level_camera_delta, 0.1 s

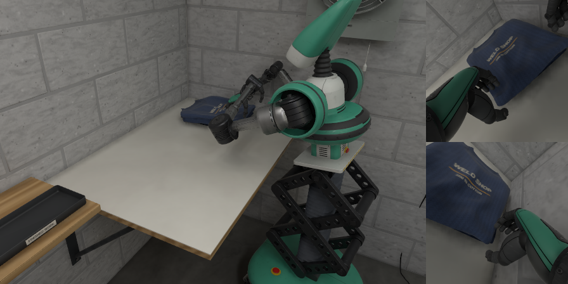R 240 657 1747, 4 100 7, -83 -1 56, 52, tips 15 13 124, 21 80 125, 4 80 125, -13 81 122, -28 83 109. L 138 663 1557, 7 99 9, 74 0 -67, 52, tips 15 -13 124, 21 -81 125, 4 -80 125, -12 -81 121, -27 -83 109. Base. Camera 1563, 1 47 88, 100 -1 0

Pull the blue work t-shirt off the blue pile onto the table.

R496483501501498500500t500500500i500500500m500500500r500500500l500499500 L496482500498502502501t500501500i500500500m500500500r500500500l500500500 B500500500
